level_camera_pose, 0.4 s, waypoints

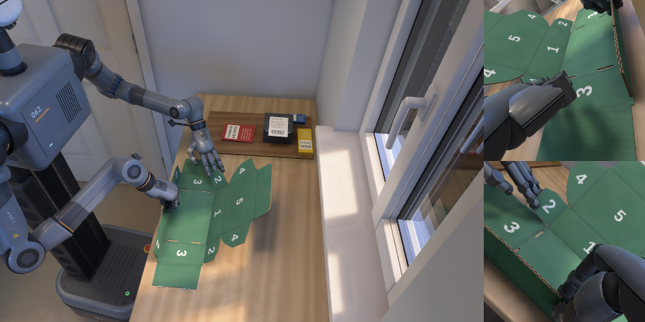R -253 1016 727, -10 99 0, 99 10 5, 0, tips 17 36 123, 24 50 125, 6 50 123, -13 47 120. L -152 1054 956, 0 100 -1, -47 1 88, 43, tips 59 -91 67, 34 -146 93, 6 -154 100, -22 -147 94. Base. Camera 1896, 0 74 67, 100 0 0
R437754432490599500599510505000t500500500i500500500m500500500r500500500 L462763489500600499453501588043t500500500i500500500m500500500r500500500 B500500500

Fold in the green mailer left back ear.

R437756431489599499599511505000t505531485i499484493m500499500r500498499 L455762477500600499455501590042t503500501i500498496m500499499
